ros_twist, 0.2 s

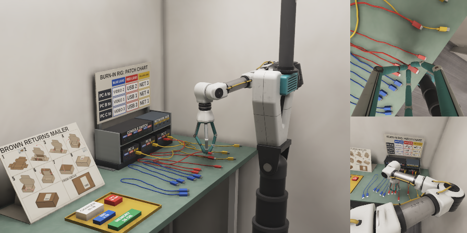R 410 -252 87, -6 1 -100, -100 0 6, 10, tips 0 -10 199, 16 4 201, -7 4 199. Base. Camera -510 1583 781, 50 -83 -25, -86 -51 0

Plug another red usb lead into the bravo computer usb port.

twist: {linear: {x: 0.108, y: -0.011, z: 0.059}, angular: {x: 0.01, y: 0.04, z: -1.37}}
gripper: {position: 0.007}
thumb: {thumb_x: 0.000, thumb_y: 0.000, thumb_z: 0.000}
index: {index_x: 0.000, index_y: 0.000, index_z: 0.000}
middle: {middle_x: 0.000, middle_y: 0.000, middle_z: 0.000}
cmd_vel: {linear: {x: 0.000, y: 0.000}, angular: {z: 0.00}}
